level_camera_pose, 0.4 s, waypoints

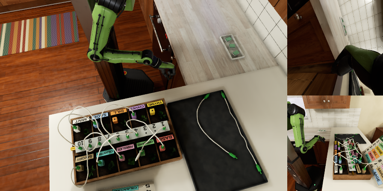R 143 1023 611, 27 84 -47, 91 -7 41, 0, tips 15 38 124, 17 54 126, 7 44 70, -10 41 62. Base. Camera 1934, -2 90 43, 100 2 0
R536756403527584453591493541000t500500500i500500500m500500500r500500500 B500500500

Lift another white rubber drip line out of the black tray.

R536756403528584453591493541017t500487500i498516500m500500504r500499504
